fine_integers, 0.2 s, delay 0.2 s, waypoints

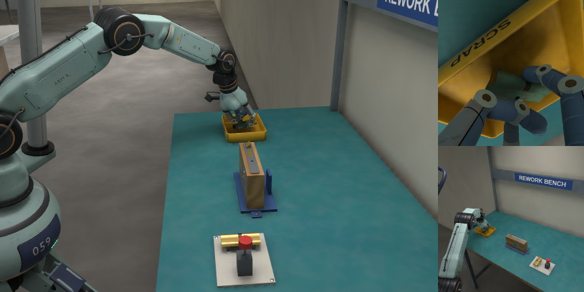R 388 597 27, 18 27 -94, 58 74 33, 36, tips 0 29 102, 22 11 147, -21 13 147. Base. Camera 747 -661 577, -30 85 -43, 95 32 -3
38787,59749,2665,9789,28522,4931,3621,0,2850,10207,2223,1133,14698,-2130,1283,14718,0,0,0

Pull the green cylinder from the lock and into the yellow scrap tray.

38846,59830,1849,9777,28519,4967,2189,0,2848,10163,1122,1035,14332,-1004,1190,14337,-49,-35,1
